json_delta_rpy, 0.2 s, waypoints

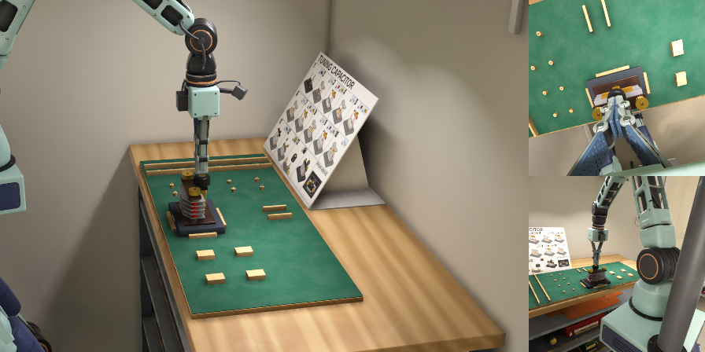R 463 -164 145, 1 0 -100, -22 -97 0, 0. Base. Camera -244 -1776 851, 44 81 -38, 89 -46 3

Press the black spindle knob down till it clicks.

{"arm": {"position": {"x": 0.0, "y": 0.0, "z": -3.0}, "rotation": {"roll": 0.0, "pitch": 0.2, "yaw": 0.0}}, "base": {"forward": -0.2, "left": 0.2, "turn_left": 0.0}}
